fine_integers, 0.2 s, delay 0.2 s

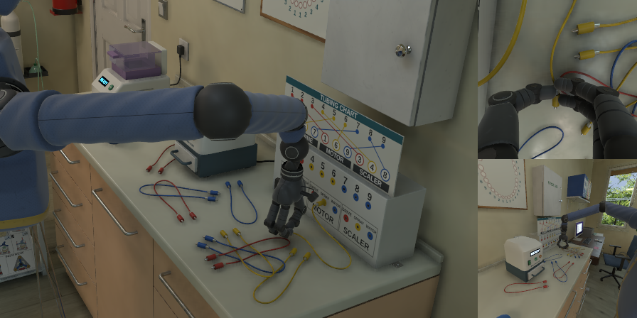R 793 -325 924, 0 1 -100, -87 -49 0, 0, tips 0 -13 158, 15 3 159, -15 13 160. Base. Camera 79 -1747 1909, 33 84 -44, 94 -34 5
79273,-32548,92435,-27083,15815,42,0,0,-1272,15843,1517,349,15935,-1517,1251,15976,0,0,0

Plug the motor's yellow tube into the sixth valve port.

79383,-32682,93949,-27087,15817,56,0,0,78,15000,1517,-583,15393,-1517,-2,15397,7,-2,4
